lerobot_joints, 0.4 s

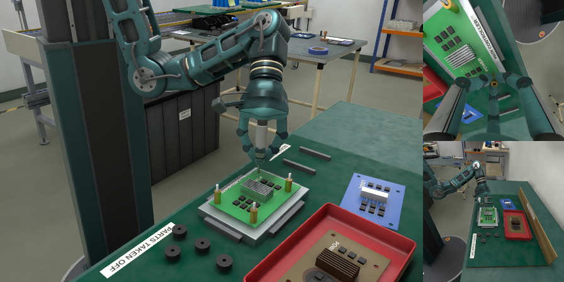R joints -42 9 111 -43 -109 -114, 378 176 79, 0 0 -100, -74 67 0, 7, tips 0 -10 152, 10 6 152, -11 6 152. Torso joints 705. Base. Camera 842 -242 428, -75 49 -46, 54 84 0
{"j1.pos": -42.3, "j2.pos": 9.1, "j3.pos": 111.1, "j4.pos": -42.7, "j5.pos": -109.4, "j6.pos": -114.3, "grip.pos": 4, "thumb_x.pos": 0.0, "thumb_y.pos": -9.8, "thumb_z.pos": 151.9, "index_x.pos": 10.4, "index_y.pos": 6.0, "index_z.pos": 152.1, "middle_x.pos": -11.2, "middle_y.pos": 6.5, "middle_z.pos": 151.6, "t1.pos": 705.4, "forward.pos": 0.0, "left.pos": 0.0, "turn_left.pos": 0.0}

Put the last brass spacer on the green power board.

{"j1.pos": -42.3, "j2.pos": 7.9, "j3.pos": 108.2, "j4.pos": -41.8, "j5.pos": -106.4, "j6.pos": -111.4, "grip.pos": 0, "thumb_x.pos": 0.0, "thumb_y.pos": -5.8, "thumb_z.pos": 149.9, "index_x.pos": 4.9, "index_y.pos": 2.5, "index_z.pos": 149.6, "middle_x.pos": -6.7, "middle_y.pos": 4.0, "middle_z.pos": 149.1, "t1.pos": 705.4, "forward.pos": -0.2, "left.pos": 0.0, "turn_left.pos": 0.0}
